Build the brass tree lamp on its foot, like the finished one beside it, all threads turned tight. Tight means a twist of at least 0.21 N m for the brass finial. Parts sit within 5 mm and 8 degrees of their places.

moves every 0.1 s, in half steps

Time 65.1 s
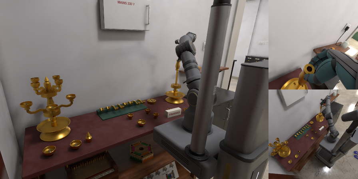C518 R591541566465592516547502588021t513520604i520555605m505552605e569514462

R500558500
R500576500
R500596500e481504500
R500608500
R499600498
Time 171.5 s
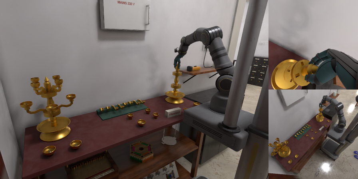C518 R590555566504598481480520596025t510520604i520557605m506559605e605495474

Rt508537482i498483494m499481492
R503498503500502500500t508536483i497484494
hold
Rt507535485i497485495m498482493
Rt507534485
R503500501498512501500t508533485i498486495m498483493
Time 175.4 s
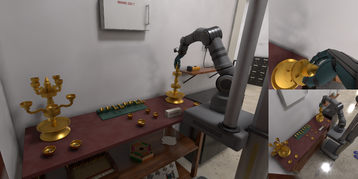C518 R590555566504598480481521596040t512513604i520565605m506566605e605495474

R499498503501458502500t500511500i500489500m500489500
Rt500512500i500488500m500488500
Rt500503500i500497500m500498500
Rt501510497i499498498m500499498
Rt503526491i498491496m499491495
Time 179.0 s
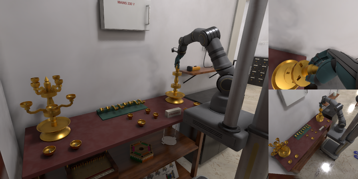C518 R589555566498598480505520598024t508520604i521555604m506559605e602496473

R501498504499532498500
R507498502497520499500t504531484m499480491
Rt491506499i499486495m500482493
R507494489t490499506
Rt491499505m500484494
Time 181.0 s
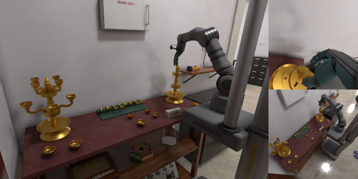C518 R587549569498599485505515599045t513510605i520567605m505568605e602496473

R512492487520452502500t500501500
R512492485520450502500
R512492487520452502500
R509494490517462500500
R507496495
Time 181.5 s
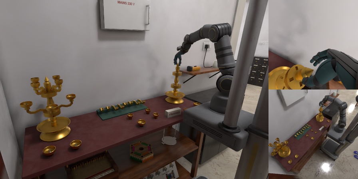C518 R590548567500600499472501596044t513511605i520567605m505568605e613491466

hold
hold
R500500500
hold
R500502500
R501514502t500505500i500498500m500498500
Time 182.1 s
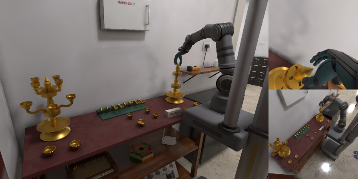C518 R590548566500600501468499595044t513511605i520567605m505568605e614490466

R501530502t500502500
R501536502t500508499i499496500m500496500
R501536502t500499500i500499500m500499500
R501526502t500499500
R500516500t500501500i500497500m500498500
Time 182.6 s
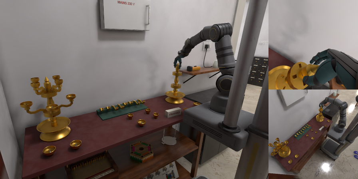C518 R590554566500600501468499595038t513514604i520565605m505565605e613491467

R500508500t500508500i500492500m500492500
Rt500503500i500498500m500498500
Rt501516496i499493498m500493498
Rt503529490i499488496m500489495
Rt504538483i498482494m500483493
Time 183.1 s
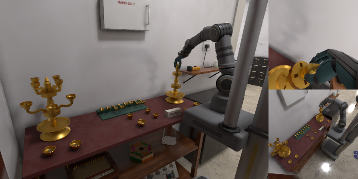C518 R590555566500600501468499595025t513521604i520558604m505558604e613491467

R501498504500504500500
R499498504500526500500t504537482i498482494m499484494
R499498504500548500500
R499498504500546500500m499483494
Rt507537482
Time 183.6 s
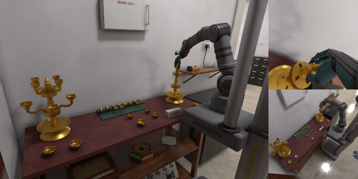C518 R590555566500600500489500599023t508522604i521556604m504558604e610491465

hold
hold
Rt511536482i497485495m500483493
Rt512535483
R503498503500510500500
R501498504500522500500t511534484m499484493e477506495
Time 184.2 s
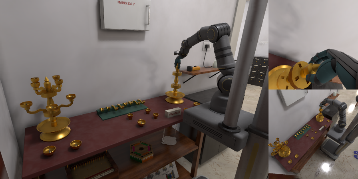C518 R590555566500600500493500600023t509522604i522556604m506558604e609491465

R501498504500526500500t511534485m499484494
R501498504500520500500t512533485
Ri496486496m499484494
Rt515532486i496487496m498485494
Rt515531487i496488496
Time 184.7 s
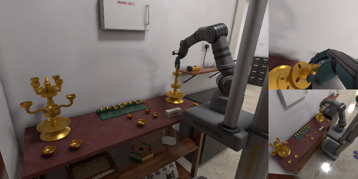C518 R589555566500600500503500600023t507522604i521556605m506559605e606492464

Rt516530488m498486495
Rt516529488i497488496
Rt516528488m500487495
Rt516528488
Rt516529488
Rt516531486i497486495m500486494
Rt515532485m500485494
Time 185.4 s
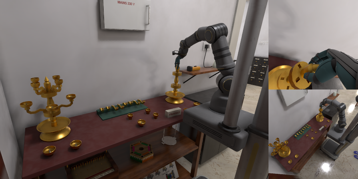C518 R589555566500600500503500600022t518523604i521556605m504558604e606492464

Rt509534484i497485495m500484494
Rt501532484i497484494m500482492
R508498497500502500500t491519491i498486495m500484493
R506496494t491504501i498487496m501486495
Rt491498503i499490497m501489496
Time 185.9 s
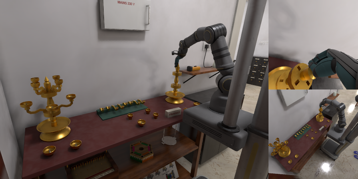C518 R589555567500600501503499600000t525550594i519551604m505553604e606492465

Rt490493505i499493498m501492497
Rt489488506i500496499m500495498
Rt489485508i500498500m500497499
Rt488483508i501500500m500498499
Rt488482508m500498500
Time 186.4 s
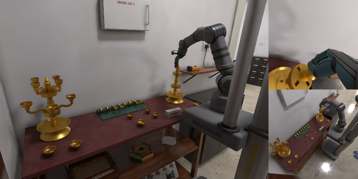C518 R589555568500600501504499600000t525547596i519551605m505554605e605492465

Rt488481508i501501500m500499500
Rt488481508i500501500
Rt488480508m500499499
Rt488480508i500501500m500499500
hold
Rt488479508
Rt488481508i500499501m500498500
hold
Ri500499500
hold
R507504495t489480507m500499499
R498498505t489478507i500502500m500501499
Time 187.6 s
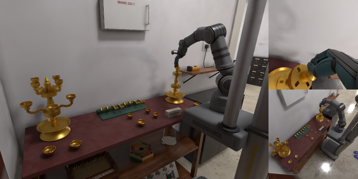C518 R588554568500600501504499600000t524546597i520553605m505555606e605492465

R493494509t489476507i500504500m500502499
R492488507t490472507i500510500m500509500
R494486500t490466505i500513500m500513500
R499484496t490465502
R501482496t490472499m500506500
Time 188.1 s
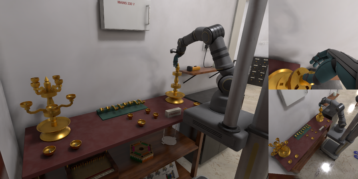C518 R586552569500600501504499600033t516518605i520563605m505564605e604493466

R501484497t496491499
R501486496500494500500t501504500
R505490496500484500500t503510501
R509494495500474500500
R513496495500466500500
